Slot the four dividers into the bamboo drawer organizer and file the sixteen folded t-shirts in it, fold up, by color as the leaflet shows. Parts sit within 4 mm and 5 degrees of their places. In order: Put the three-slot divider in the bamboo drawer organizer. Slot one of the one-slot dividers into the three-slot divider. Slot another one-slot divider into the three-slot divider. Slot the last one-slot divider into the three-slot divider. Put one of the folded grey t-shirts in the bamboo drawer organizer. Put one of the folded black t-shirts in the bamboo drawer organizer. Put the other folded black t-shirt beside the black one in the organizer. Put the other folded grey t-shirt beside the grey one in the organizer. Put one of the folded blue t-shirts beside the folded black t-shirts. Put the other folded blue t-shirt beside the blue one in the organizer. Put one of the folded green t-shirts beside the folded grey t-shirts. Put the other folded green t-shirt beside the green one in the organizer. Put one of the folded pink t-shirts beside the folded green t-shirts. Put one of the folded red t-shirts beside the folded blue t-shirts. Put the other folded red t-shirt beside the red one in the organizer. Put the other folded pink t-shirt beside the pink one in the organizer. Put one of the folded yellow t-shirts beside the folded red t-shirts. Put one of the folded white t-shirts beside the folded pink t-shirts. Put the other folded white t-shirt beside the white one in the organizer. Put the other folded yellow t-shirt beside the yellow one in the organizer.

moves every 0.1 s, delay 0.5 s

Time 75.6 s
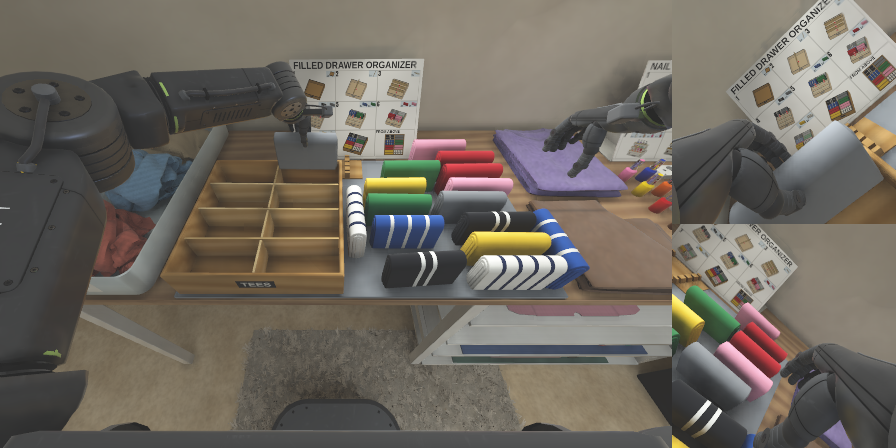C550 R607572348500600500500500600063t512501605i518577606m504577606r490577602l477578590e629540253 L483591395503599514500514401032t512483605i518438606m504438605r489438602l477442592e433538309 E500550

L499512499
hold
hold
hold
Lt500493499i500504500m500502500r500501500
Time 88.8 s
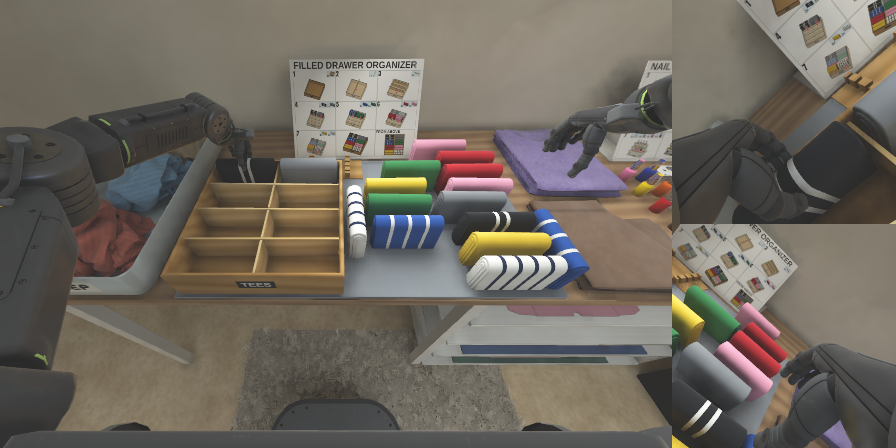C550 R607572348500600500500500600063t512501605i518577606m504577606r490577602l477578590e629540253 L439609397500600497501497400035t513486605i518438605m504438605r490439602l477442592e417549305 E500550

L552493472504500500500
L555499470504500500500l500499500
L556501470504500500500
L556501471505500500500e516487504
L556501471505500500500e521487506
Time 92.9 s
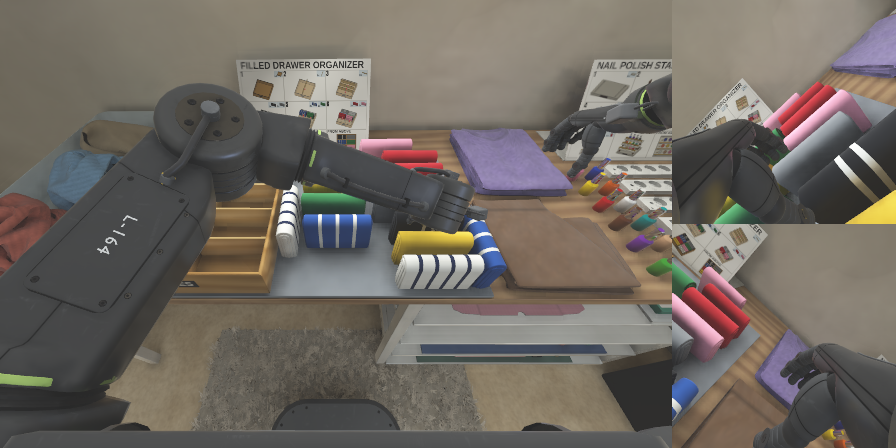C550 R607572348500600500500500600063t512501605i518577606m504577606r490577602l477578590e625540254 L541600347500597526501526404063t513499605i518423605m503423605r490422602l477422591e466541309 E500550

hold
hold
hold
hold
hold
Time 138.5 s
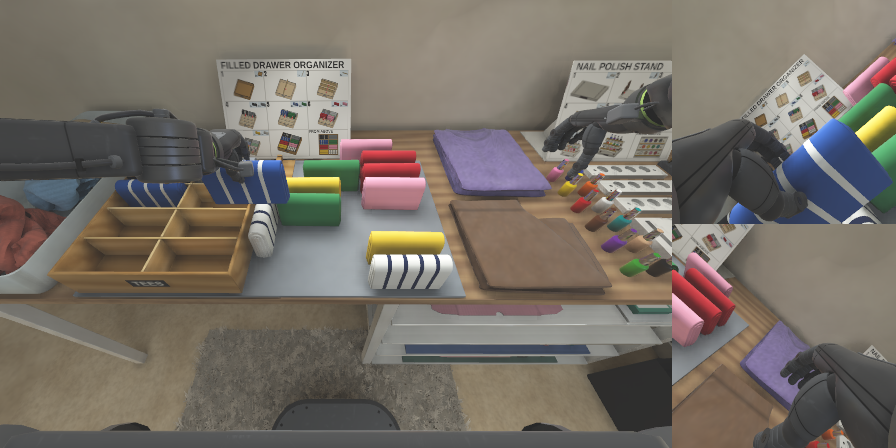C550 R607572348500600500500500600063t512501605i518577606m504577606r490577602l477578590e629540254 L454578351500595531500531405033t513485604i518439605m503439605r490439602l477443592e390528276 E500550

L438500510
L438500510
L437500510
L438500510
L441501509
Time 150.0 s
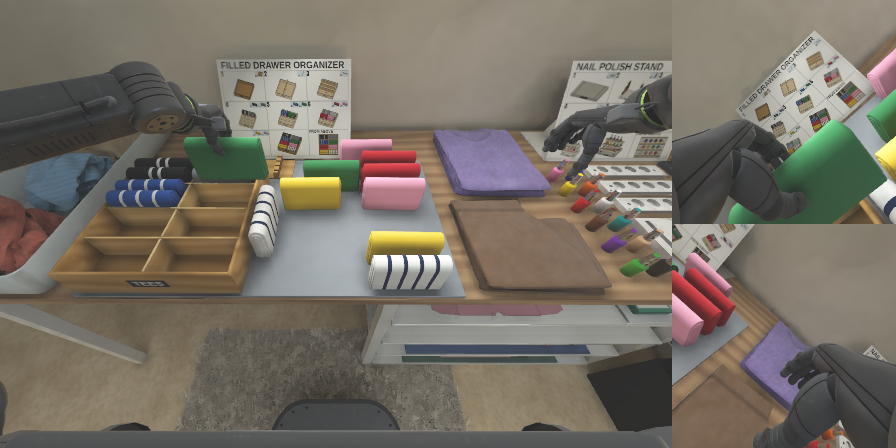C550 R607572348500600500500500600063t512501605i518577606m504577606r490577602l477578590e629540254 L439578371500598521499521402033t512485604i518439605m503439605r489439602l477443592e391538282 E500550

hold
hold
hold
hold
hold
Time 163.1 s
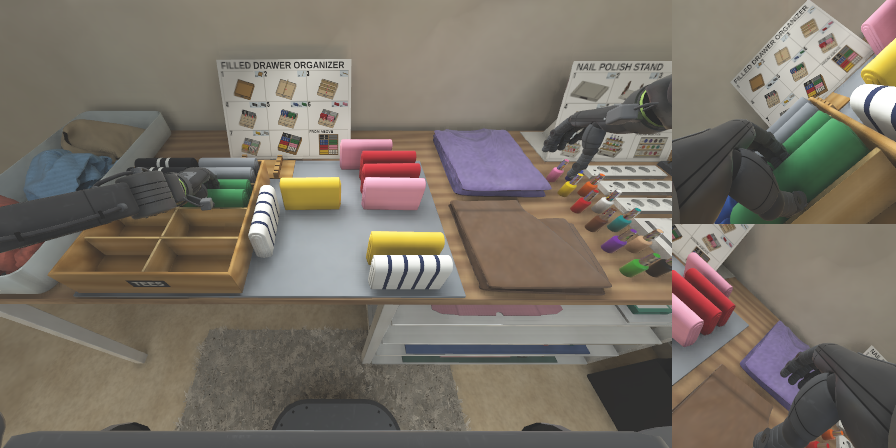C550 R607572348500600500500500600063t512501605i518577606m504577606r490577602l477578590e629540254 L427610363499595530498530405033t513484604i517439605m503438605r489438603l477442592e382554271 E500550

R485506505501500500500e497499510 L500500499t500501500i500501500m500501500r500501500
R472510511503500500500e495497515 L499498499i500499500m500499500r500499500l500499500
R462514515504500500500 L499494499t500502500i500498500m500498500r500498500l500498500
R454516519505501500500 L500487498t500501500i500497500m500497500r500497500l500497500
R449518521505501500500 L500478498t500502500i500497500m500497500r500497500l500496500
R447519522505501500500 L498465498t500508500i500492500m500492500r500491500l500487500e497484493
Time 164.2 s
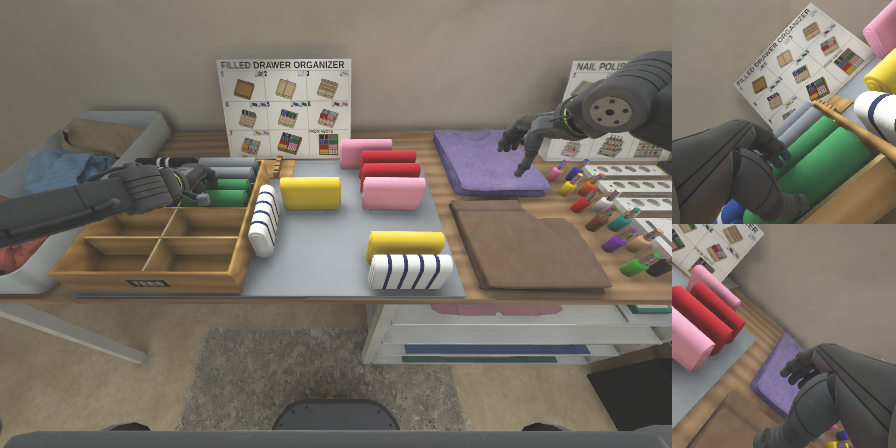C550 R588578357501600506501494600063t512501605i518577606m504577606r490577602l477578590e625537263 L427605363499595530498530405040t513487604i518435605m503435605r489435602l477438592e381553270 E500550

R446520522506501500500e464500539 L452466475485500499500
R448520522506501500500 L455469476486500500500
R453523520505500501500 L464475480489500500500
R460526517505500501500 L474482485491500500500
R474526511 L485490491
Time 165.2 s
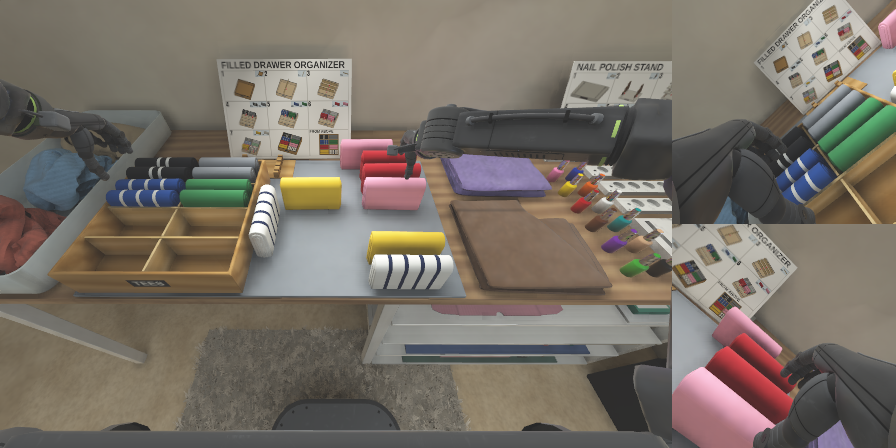C550 R544597377500598520502480598063t512501605i518577606m504577606r490577602l477578590e599536296 L399572348500600502500502400063t513499604i517423605m503423605r489423602l478424591e376546254 E500550

R501501499
hold
R502501499
R504501499 L502500499
hold
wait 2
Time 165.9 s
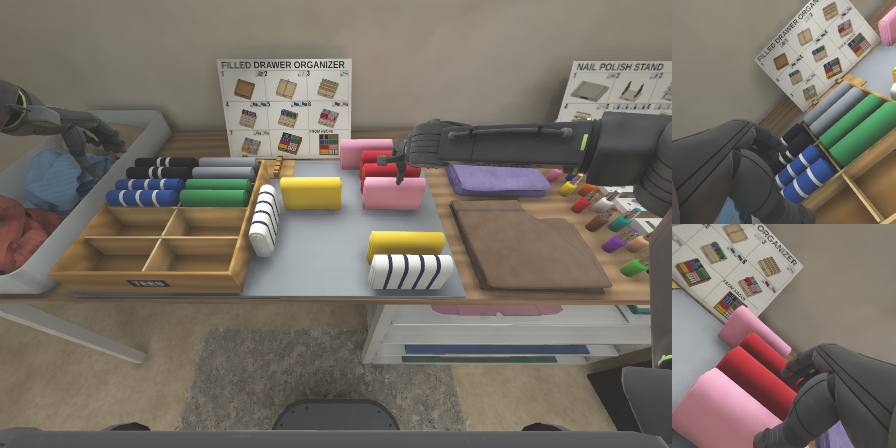C550 R541601378500598521502479598063t512501605i518577606m504577606r490577602l477578590e596540299 L397572347500600500500500400063t513499604i517423605m503423605r489423602l478424591e376545254 E500550

R501502499r500499500l500499501
R501506498t500505500i500496500m500495500r500495500l500491501e498498501
R501512498
R500520498i500496500m500495500r500495500l500496500
R500526498t500504500i500496500m500495500r500495500l500496500
R500525498t500504500i500496500m500495500r500495500l500494500
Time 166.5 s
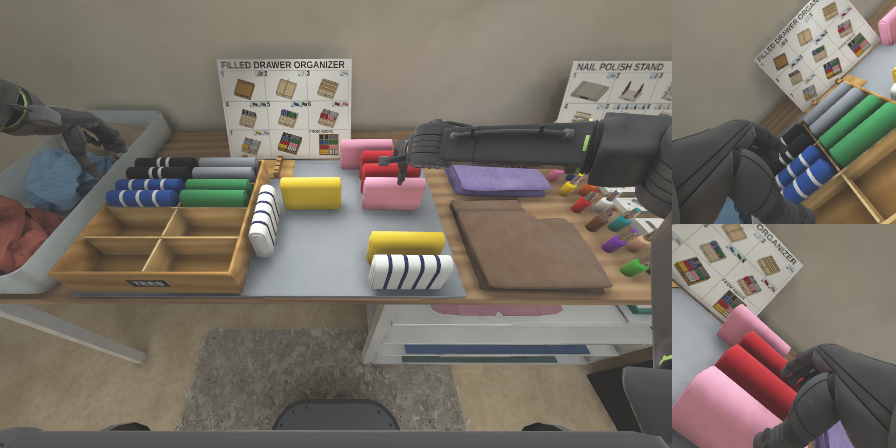C550 R542602378500598521502479598063t512501605i518577606m504577606r490577602l477578590e597540299 L398572347500600500500500400063t513499604i517423605m503423605r489423602l478424591e376545254 E500550

R501520498t500504500i500496500m500495500r500495500
R501512498t500504500i500495500m500495500r500495500l500495500
Rt500504500i500495500m500494500r500495500l500494500
Rt500504500i500495500m500494500r500495500
Rt500504500i500495500m500494500r500495500l500495500
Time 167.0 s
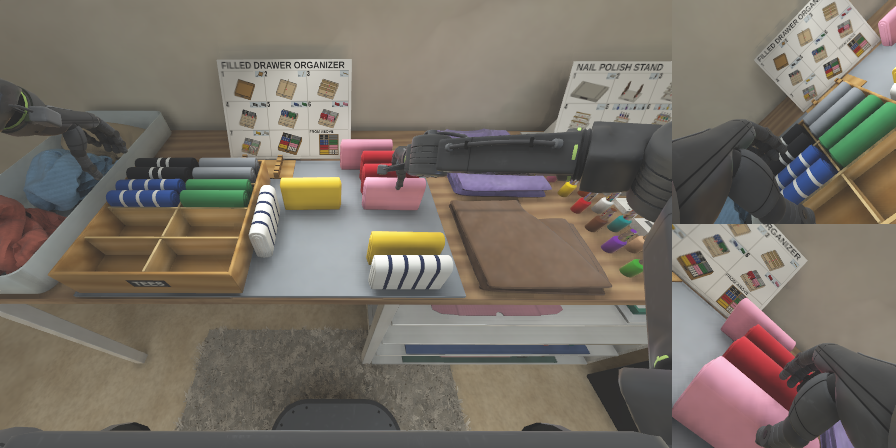C550 R542608378500598521502479598052t513506605i518572606m504571606r490571602l477570592e596543300 L398572347500600500500500400063t513499604i517423605m503423605r489423602l478424591e376545254 E500550

Rt500505500i500494500m500500499r500495500l500495500
Rt500500499i500494500r500495500l500495500
Ri500494500r499500500l500495500
Rt500506499i500498499m500497500r500499500l500501500
Rt501513499i500497499m500495500r500499500
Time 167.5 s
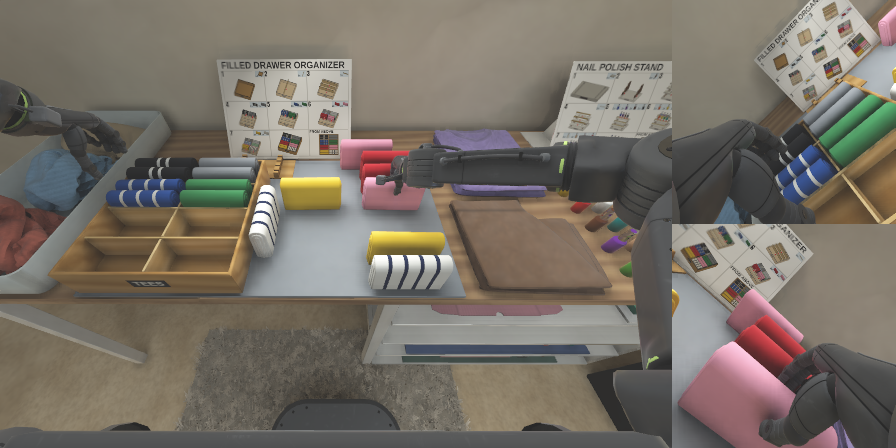C550 R542613378500598521502479598039t513512605i518565606m504563606r490563602l477560592e596546301 L398572347500600500500500400063t513499604i517423605m503423605r489423602l478424591e376545254 E500550

Rt501517498i500495498m500495499
Rt501515498i499493499r500497499
Ri499492499m500494499r500496499l500499500
hold
R501500499i500492498
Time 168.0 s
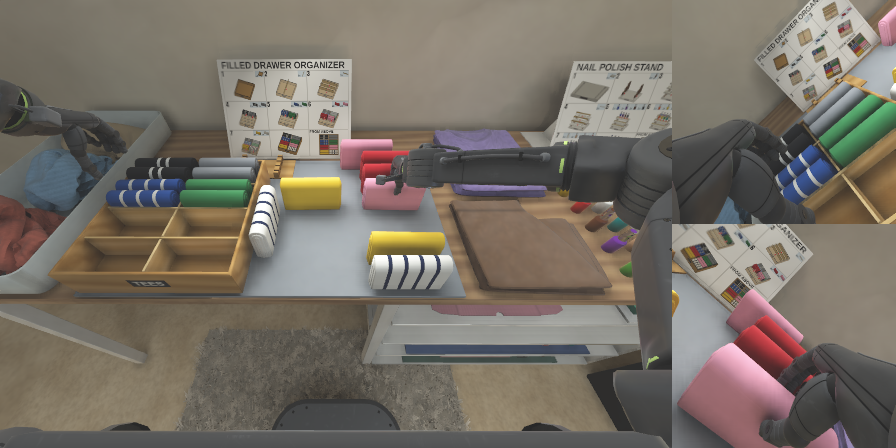C550 R542613378500598521502479598036t512512604i518559606m504562605r489560602l477554592e596546301 L398572347500600500500500400063t513499604i517423605m503423605r489423602l478424591e376545254 E500550

R501493499
R501484499e500486498
R500467499e500476496
R500453499
R500443499
R500440497
R494443489500501500500e500468490
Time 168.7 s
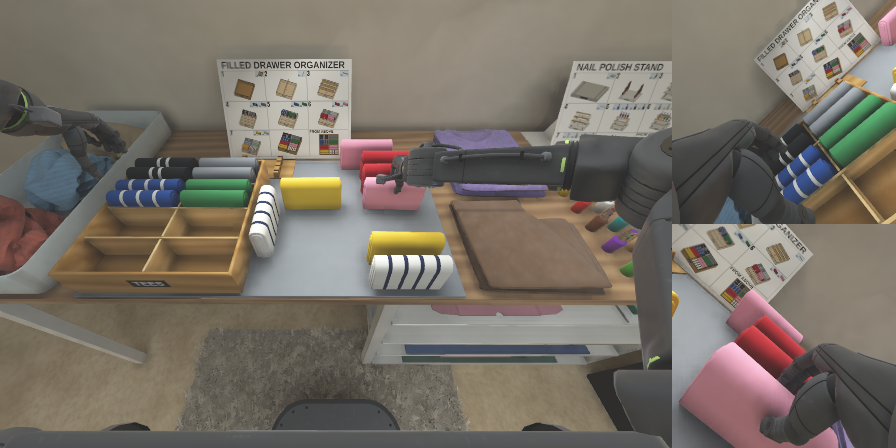C550 R542612377500598521502479598033t513514605i518560605m503560606r489559602l477555592e596546300 L398572347500600500500500400063t513499604i517423605m503423605r489423602l478424591e376545254 E500550

R486451479500503500500
R475468466500505500500t499516497m500496498
R467484456500506500500
R463496450500506500500e481481503
R462500449500507500500e471471503
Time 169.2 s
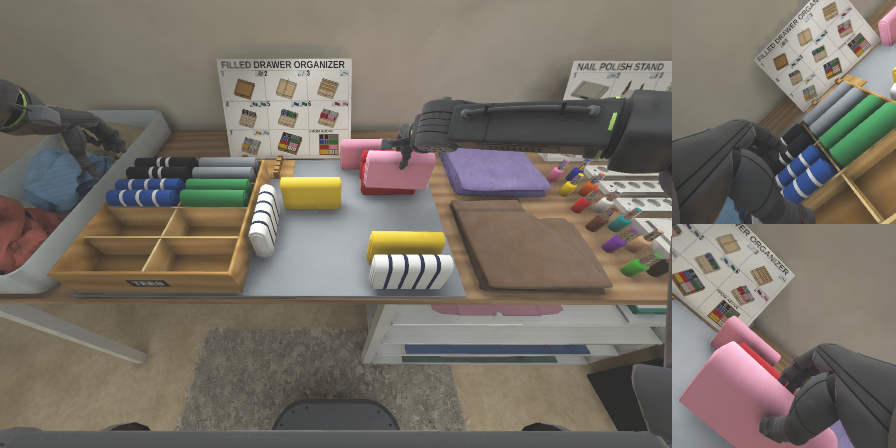C550 R542589377500598521502479598033t513514605i518560605m503560606r489559602l477555592e597535297 L398572347500600500500500400063t513499604i517423605m503423605r489423602l478424591e376545254 E500550

R463502450499507500500e461460500
R466503454499507500500e455457496
R476509466e463471498
R487514480e477488501
R495512491
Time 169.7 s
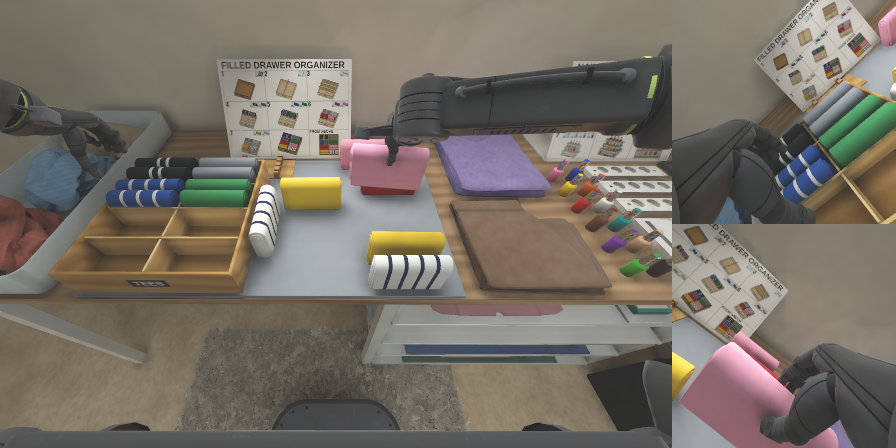C550 R529578361502598521510478597033t513514605i518560605m503560605r489559602l477555592e594525295 L398572347500600500500500400063t513499604i517423605m503423605r489423602l478424591e376545254 E500550

R500507497
hold
hold
hold
hold
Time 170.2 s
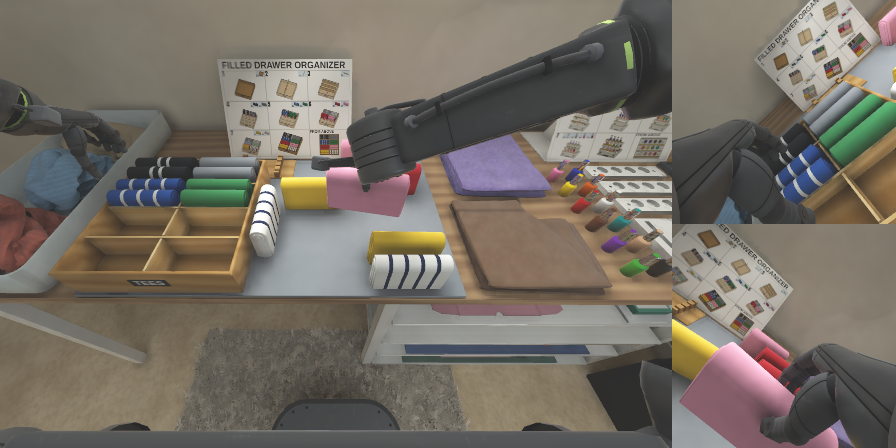C550 R518581346503598521517479596033t513514605i518560605m503560605r489559602l477555592e580511296 L398572348500600500500500400063t513499604i517423605m503423605r489423602l478424591e377545254 E500550

R501501499
B501506502
B503515506
B504526510
B506536514
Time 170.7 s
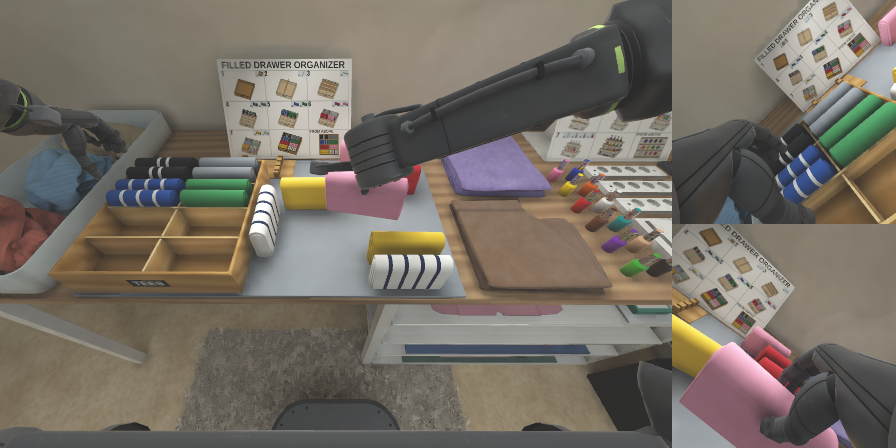C550 R518582345503598520517479596033t513514605i518560605m503560605r489559602l477555592e579512296 L398572348500600500500500400063t513499604i517423605m503423605r489423602l478424591e376545254 E500550

B507545517
B508551519
B508556521
Rt499515497i500494499 B509558523
B509558523
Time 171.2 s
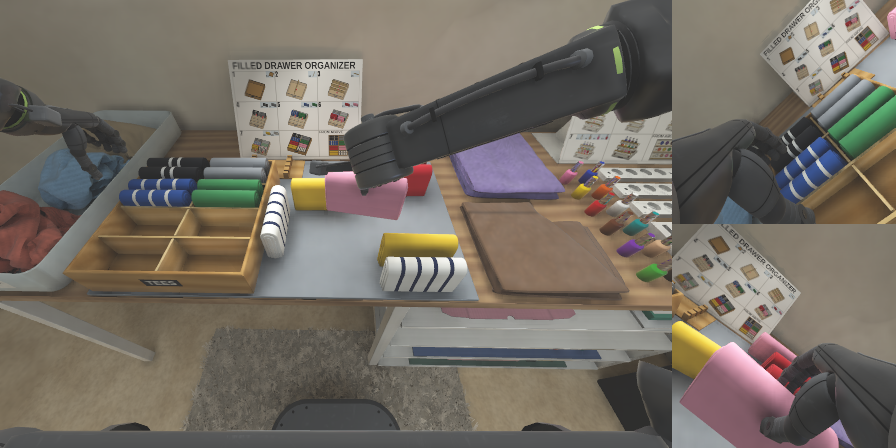C550 R517583346503598520517480596033t513514605i518560605m503560605r489559602l477555592e579512295 L397571348499600500500500400063t513499604i517423605m503423605r489423602l478424591e377545254 E500550

B509556522
L502500499 B508553520
B507547518
B506538514
B505529511
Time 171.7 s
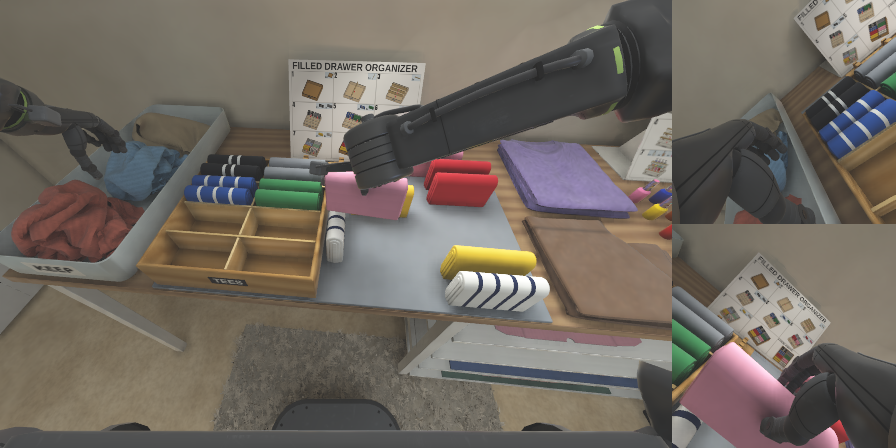C550 R518582345503598520517479596033t513514604i518560605m503560605r489559602l477555592e582512295 L398572347500600500500500400063t513499604i517423605m503423605r489423602l478424591e380545254 E500550

B503518507
B501508503
hold
hold
hold
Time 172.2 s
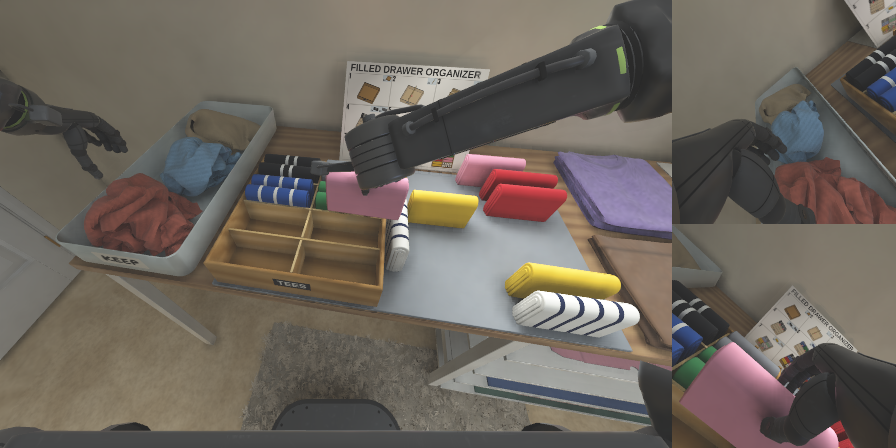C550 R518582345504598520517479596033t512514604i518560605m503560605r489559602l477555592e582512295 L398572347500600500500500400063t513499604i517423605m503423605r489423602l478424591e379545254 E500550

hold
hold
hold
hold
hold
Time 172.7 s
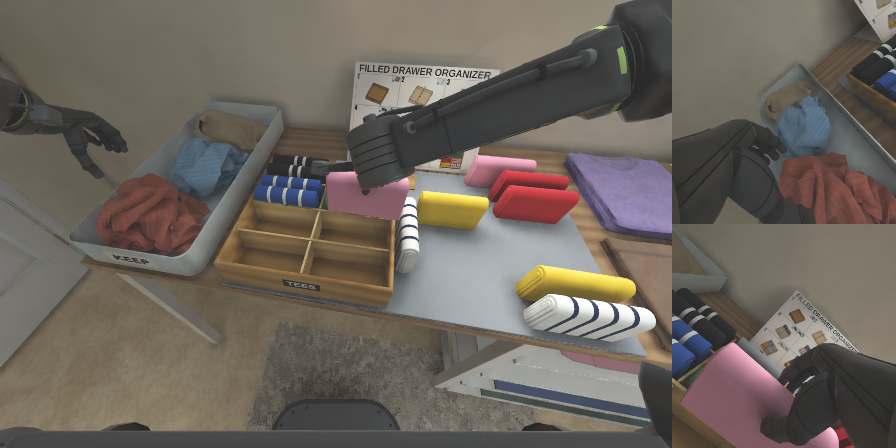C550 R518582345503598520517479596033t512514604i518560605m503560605r489559602l477555592e578512296 L398571348500600500500500400063t513499604i517423605m503423605r489423602l478424591e376545254 E500550

hold
hold
R497500499e495496499
R493500499e489493499
R491500499e485490498
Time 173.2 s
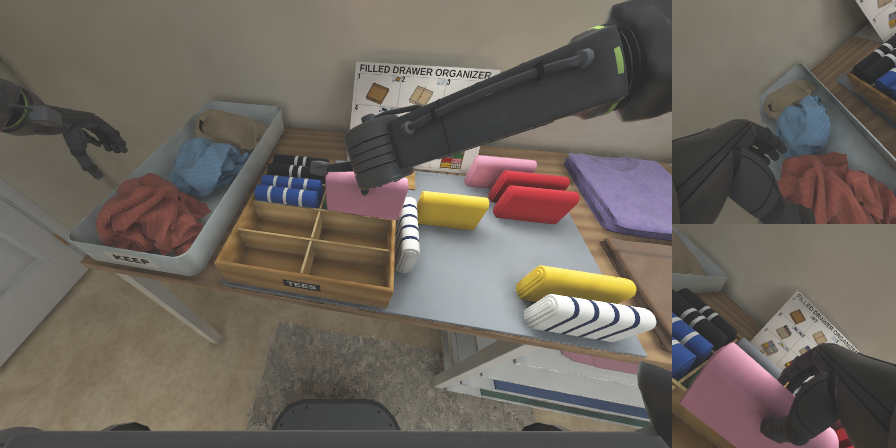C550 R518582345503598520517479596033t512514604i518560605m503560605r489559602l477555592e579512296 L398572348500600500500500400063t513499604i517423605m503423605r489423602l478424591e376545254 E500550

R491500499e485490498
R494500498
hold
hold
R501500499
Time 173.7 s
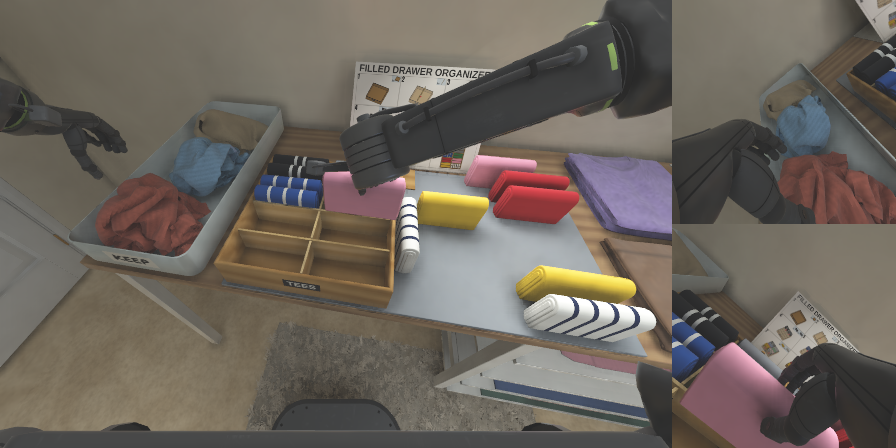C550 R516582345503598520517479596033t512514604i518560605m503560605r489559602l477555592e577511296 L398572348500600500500500400063t513499604i517423605m503423605r489423602l478424591e376545254 E500550

hold
hold
hold
R501507497
R501514496500499500500
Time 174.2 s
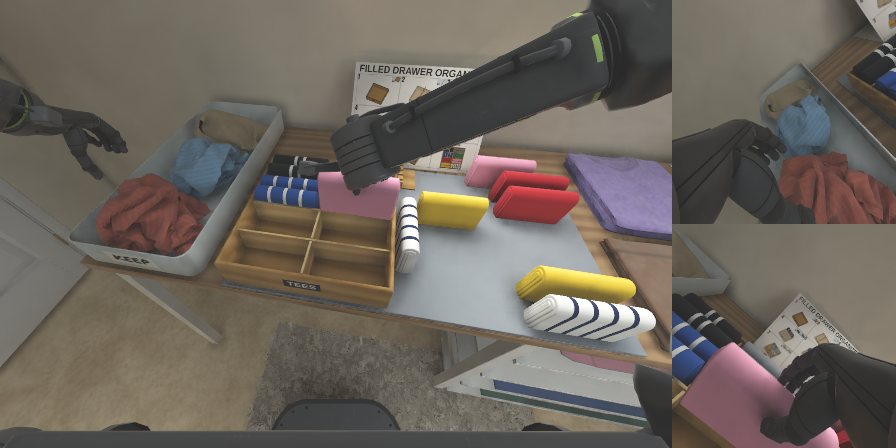C550 R514582345503598520517479596033t512514604i518560605m503560605r489559602l477555592e573509296 L398572348500600500500500400063t513499604i517423605m503423605r489423602l478424591e376545254 E500550

R501526496501498501500
R501534496
R501541498e492520514
R501544500e489522515
R501543502e489523514
R502539502e492523513
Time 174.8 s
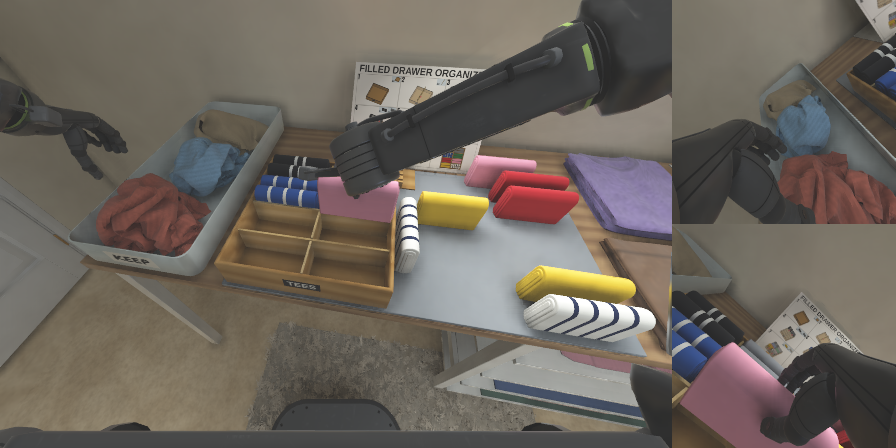C550 R514585345503598520516479596033t512514604i518560605m503560605r489559602l477555592e573510297 L398572348500600500500500400063t513499604i517423605m503423605r489423602l478424591e376545254 E500550

R502531501e494519510
R501522500e496512506
R501512499
Rt498515497m501495498
hold
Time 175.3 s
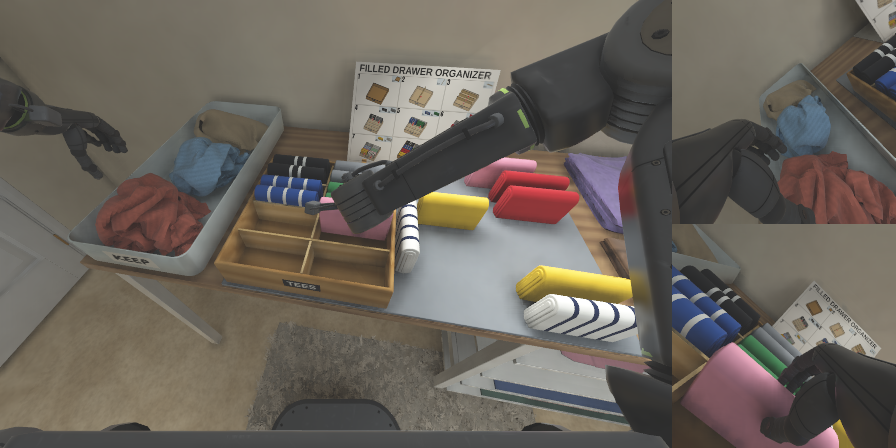C550 R514603345502598521515479597033t512514604i518560605m503560605r489559602l477555592e569519303 L398572348500600500500500400063t513499604i517423605m503423605r489423602l478424591e376545254 E500550

hold
Rt499508499i500497499m500497499r500499500
Rt501500500i500501500m499500500r500499500
R501497498t500499500m499501500r500501500l500501500
R501493498t500499500i500502500m500502500r500502500l500502500
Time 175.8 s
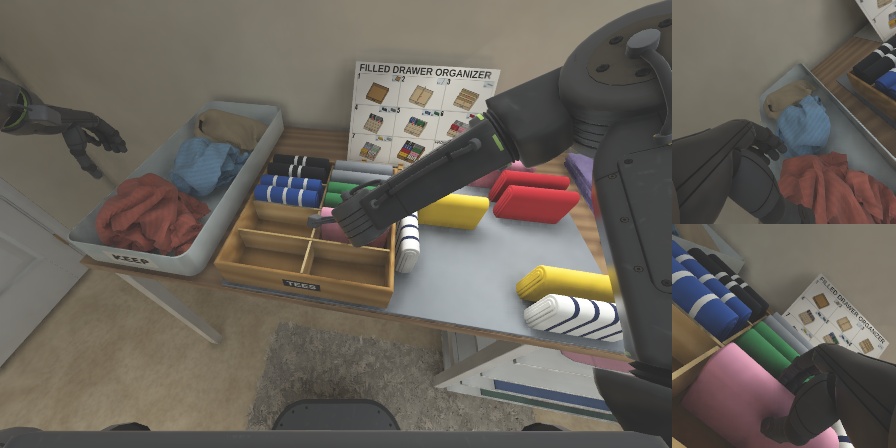C550 R514610346502598521516479596033t512514604i518560605m504560605r489559602l477555592e567525306 L398572347500600500500500400063t513499604i517423605m503423605r489423602l478424591e376545254 E500550

R501487498t500498500i500502500m500503500r500503500l500503500
R502480498t500497500i500503500m500503500r500503500l500504500
R509468500t500493500i500509500m500509500r500510500l500513500
R519461502t500489500i500514500m500513500r500513500l499518500e524472480
R536469506t500492500i500512500m500512500r500513500l500515499e536476477
R552484509e551494478
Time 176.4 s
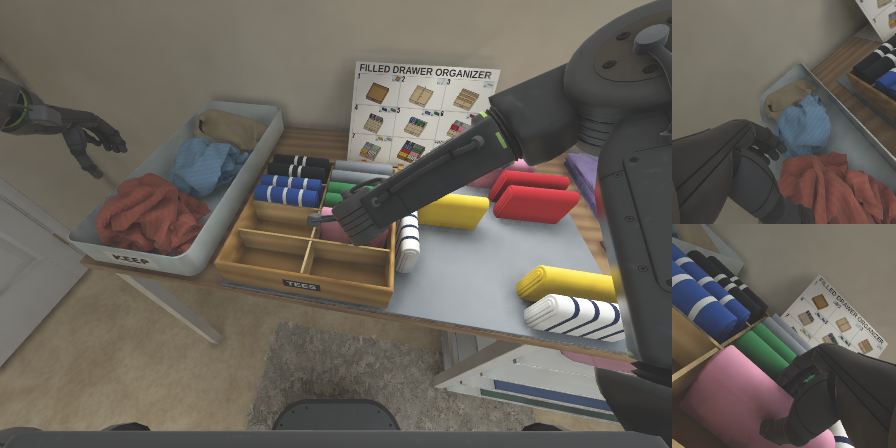C550 R514609345502598521516479596037t512512605i518562605m503562605r489561602l477557592e567524306 L398572348500600500500500400063t513499604i517423605m503423605r489423602l478424591e376545254 E500550

R563496510l501503499e566517479
R567501511e574532476
R568502511500500499500e573540470
R568501511e565542465
R567501510e557539460
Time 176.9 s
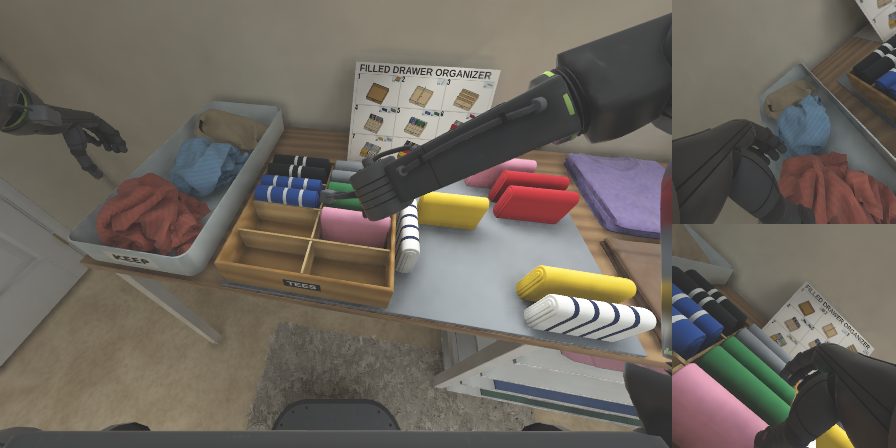C550 R522595347502598521515479596061t512502605i518576606m503576605r489576603l476576591e576516300 L398572348500600500500500400063t513499604i517423605m503423605r489423602l478424591e376545254 E500550

R567501511e547535459
R567501511
R567501511
R566501511e524518464
R566501511500501500500e519516468
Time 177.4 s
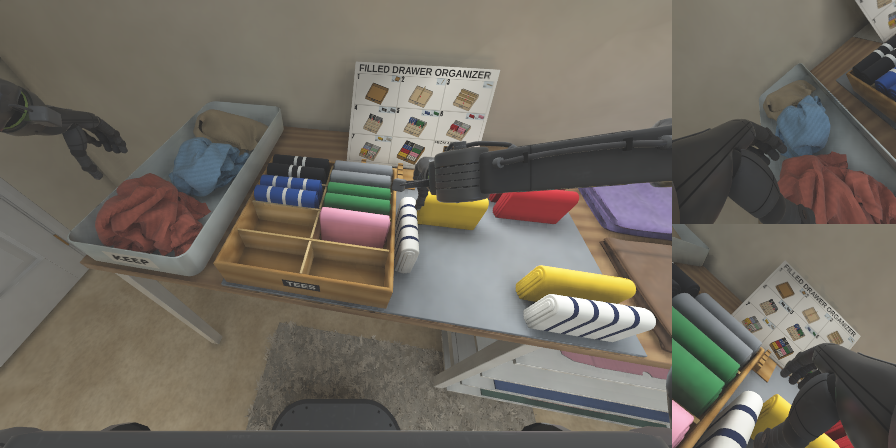C550 R553595353502598521515479597063t512501605i518577606m503577605r489578603l477578591e611532284 L398572348500600500500500400063t513499604i517423605m503423605r489423602l478424591e376545254 E500550

R566501511
R566501510
R566500510500500499500
R566500510
R566500511
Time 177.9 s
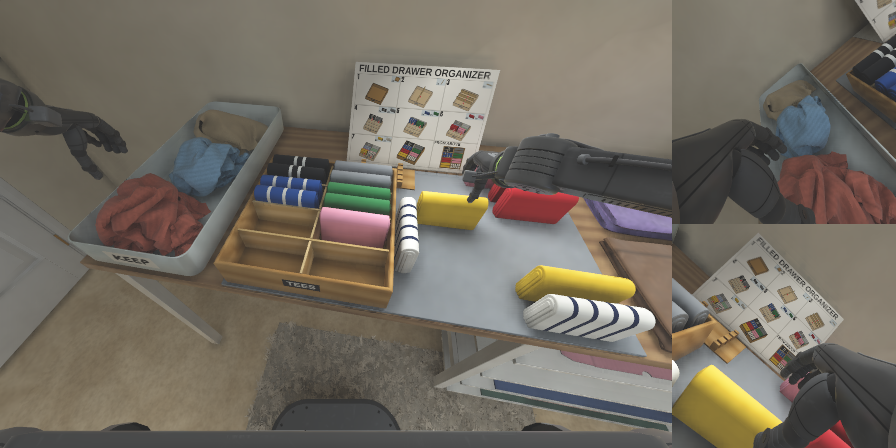C550 R580595358502598521515479597063t512501605i518577606m503577605r489578603l477578590e623541270 L398572348500600500500500400063t513499604i517423605m503423605r489423602l478424591e376545254 E500550

R565501511e500498499
R562505511e499501503
R555508509
R539516506
R521519503
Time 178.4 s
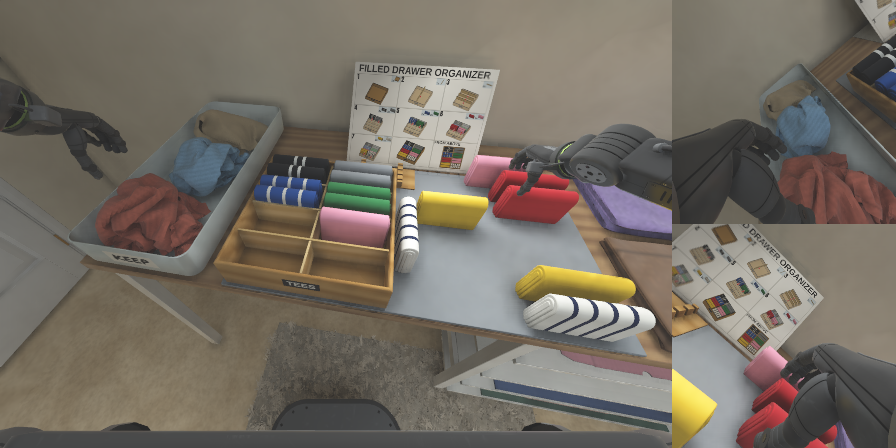C550 R610595363502598520515480597063t512501605i518577606m503577605r489578603l477578590e628546260 L398572348500600500500500400063t513499604i517423605m503423605r489423602l478424591e376545254 E500550

R507516501
hold
hold
hold
hold
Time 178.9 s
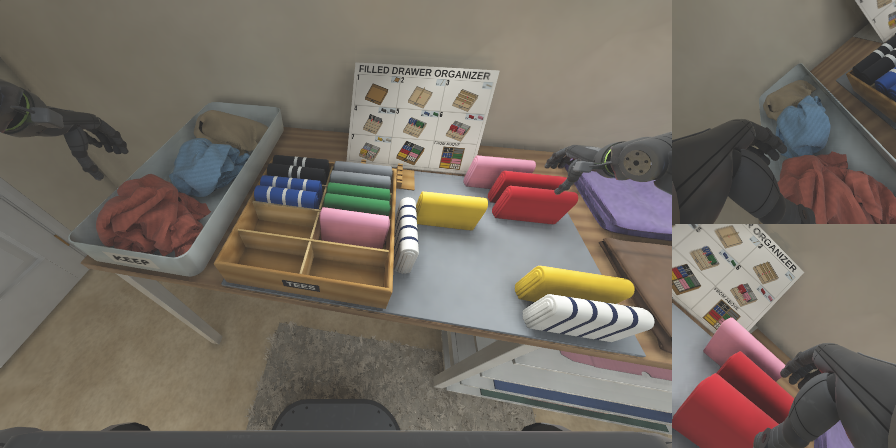C550 R633599367502598521515479597063t512501605i518577606m503577605r489578603l477578590e627548261 L397572348500600500500500400063t513499604i517423605m503423605r489423602l478424591e376546254 E500550

hold
R498500499
hold
R498500499
hold
R499500499
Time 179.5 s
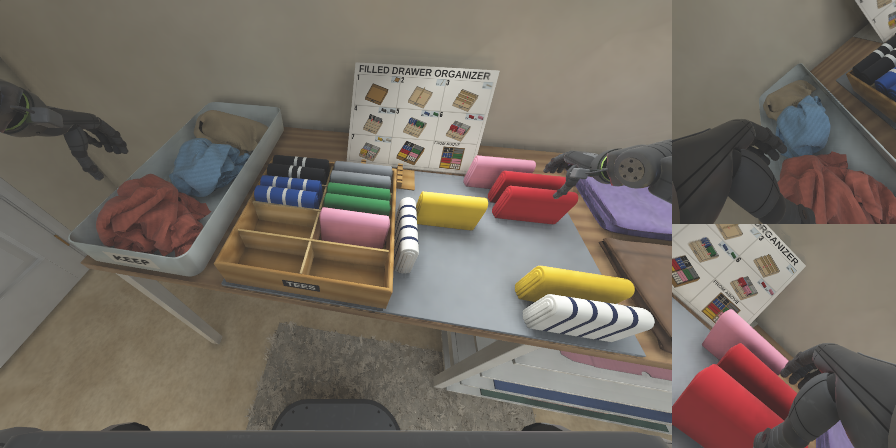C550 R634602367503598521515479597063t512501605i518577606m503577605r489578603l477578590e627549263 L397572348500600500500500400063t513499604i517423605m503423605r489423602l478424591e376546254 E500550

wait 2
R499505499t501504500i500496500m500495500r500496500l500495501
R499512499
R499521499t500505500i500496500m500495500r500496500
R499526499t500505500i500496500m500495500r500496500l500494500
R499525499i500496500m500495500r500496500
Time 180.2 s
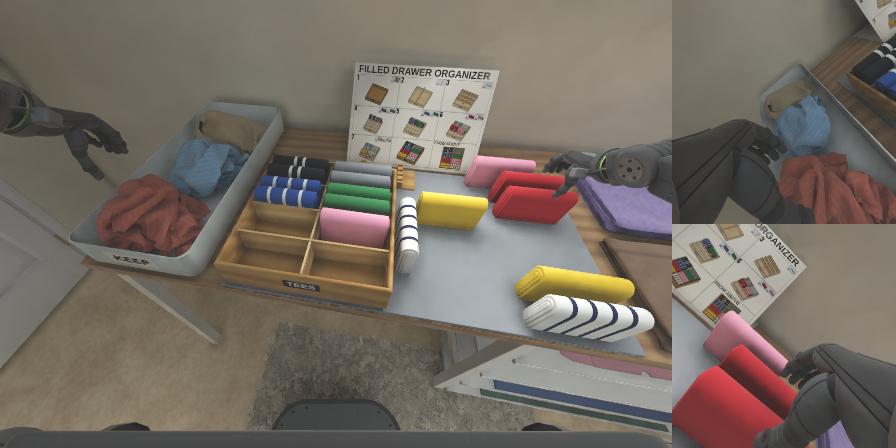C550 R634602367503598521515479597063t512501605i518577606m503577605r489578603l477578590e627549263 L397572348500600500500500400063t513499604i517423605m503423605r489423602l478424591e376546254 E500550

R500520499t500504500i500496500m500495500r500495500l500495500
R500512499t500504500i500495500m500495500r500495500l500495500
R500505499t500504500i500495500m500495500r500495500l500495500
Rt500504500i500495500m500495500r500495500l500495500
Rt500504500i500495500m500495500r500495500l500495500
